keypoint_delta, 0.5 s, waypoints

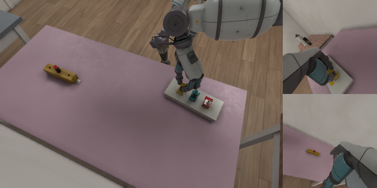R -321 240 743, 0 100 0, -60 0 -80, 119, tips 21 -14 152, 30 130 154, 6 130 155. L 170 566 351, 0 100 0, -63 0 77, 10, tips 22 -42 153, 34 -75 155, 9 -70 155. Camera 648, -1 88 48, 100 1 0

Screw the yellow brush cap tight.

R501500501500499500500499500t500500500 L502502500524500496475500504t502481494i498511497m499508495
